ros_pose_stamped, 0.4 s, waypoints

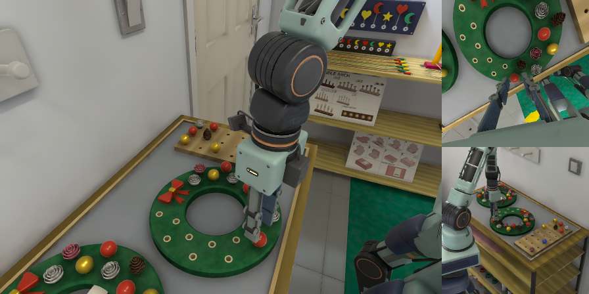R 313 322 89, 1 0 -100, 2 -100 0, 35. Base. Camera 174 592 471, 53 -61 -59, -75 -66 1
pose: {position: {x: 0.3127, y: 0.3218, z: 0.0890}, orientation: {x: -1.000, y: -0.011, z: -0.004, w: 0.000}}
gripper: {position: 0.0347}
base: {forward: 0.0000, left: 0.0000, turn_left: 0.000}

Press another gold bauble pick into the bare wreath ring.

pose: {position: {x: 0.4371, y: 0.2422, z: 0.1059}, orientation: {x: -0.995, y: -0.099, z: -0.002, w: -0.001}}
base: {forward: 0.0001, left: 0.0001, turn_left: 0.000}
